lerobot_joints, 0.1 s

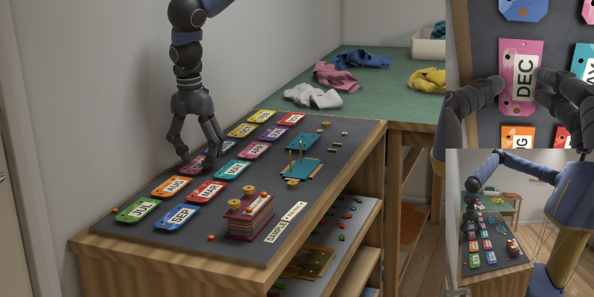R joints 102 11 -123 89 -60 13 -24, 799 21 43, -2 -1 -100, -98 -21 2, 38, tips 0 -31 177, 15 30 178, -15 30 178. Torso joints 704. Base. Camera -189 1099 617, 60 -72 -36, -78 -62 -6
{"j1.pos": 102.0, "j2.pos": 10.9, "j3.pos": -123.0, "j4.pos": 88.5, "j5.pos": -60.3, "j6.pos": 13.4, "j7.pos": -24.5, "grip.pos": 25, "thumb_x.pos": 0.0, "thumb_y.pos": -31.2, "thumb_z.pos": 176.7, "index_x.pos": 15.2, "index_y.pos": 29.7, "index_z.pos": 178.0, "middle_x.pos": -15.2, "middle_y.pos": 29.6, "middle_z.pos": 178.0, "t1.pos": 703.9, "forward.pos": 0.0, "left.pos": 0.0, "turn_left.pos": 0.0}

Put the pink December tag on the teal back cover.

{"j1.pos": 102.0, "j2.pos": 10.9, "j3.pos": -123.1, "j4.pos": 88.5, "j5.pos": -60.3, "j6.pos": 13.4, "j7.pos": -24.5, "grip.pos": 23, "thumb_x.pos": 0.0, "thumb_y.pos": -28.2, "thumb_z.pos": 176.7, "index_x.pos": 15.2, "index_y.pos": 27.7, "index_z.pos": 178.0, "middle_x.pos": -15.2, "middle_y.pos": 27.6, "middle_z.pos": 178.0, "t1.pos": 703.9, "forward.pos": 0.0, "left.pos": 0.2, "turn_left.pos": 0.0}
